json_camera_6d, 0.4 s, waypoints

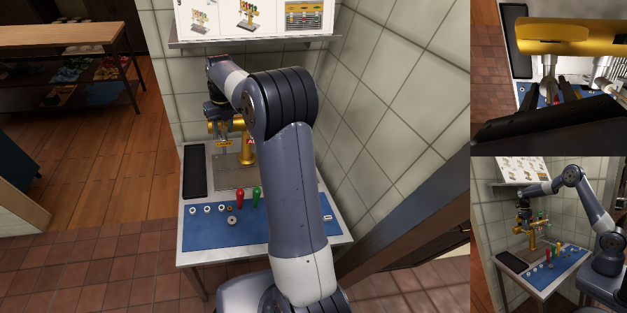R -43 -91 759, 0 68 74, 90 -32 30, 41. Base. Head -8 47. Camera 756, 0 -68 -74
{"arm": {"position": [-0.043, -0.091, 0.759], "rotation": [-0.435, -0.663, 0.609, 0.900, -0.318, 0.296], "gripper": 0.041}, "base": [0.000, 0.000, 0.000], "head": [-0.132, 0.827]}

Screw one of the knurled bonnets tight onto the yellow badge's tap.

{"arm": {"position": [-0.043, -0.092, 0.759], "rotation": [-0.966, -0.191, 0.172, 0.257, -0.714, 0.651], "gripper": 0.041}, "base": [0.000, 0.000, 0.000], "head": [-0.132, 0.827]}
